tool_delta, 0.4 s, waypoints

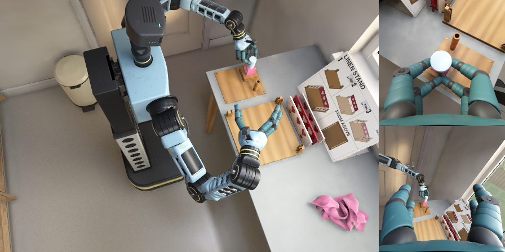R 232 938 418, 26 7 96, 89 -41 -21, 112, tips 19 -66 131, 19 66 131, -19 66 131, -19 -66 131. L 312 1345 879, 44 80 -40, -69 1 -72, 28, tips 19 21 130, 19 -23 131, -19 -5 125, -19 5 125. Base. Camera 1475, 1 93 36, 100 -1 0

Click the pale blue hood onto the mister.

R499502502500500500500 L504499496499498499486t499471486i500545472m500524484r500476484 B500500500
